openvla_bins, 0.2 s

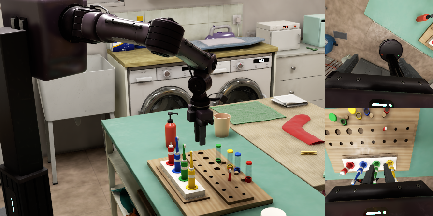R 134 113 1545, 3 95 32, 37 29 -88, 24. L -375 -360 1955, 3 95 32, 69 21 -69, 110. Base. Camera 809, -3 -95 -32

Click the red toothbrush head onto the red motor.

158 144 136 127 126 127 57 129 128 128 128 128 128 255 128 128 128
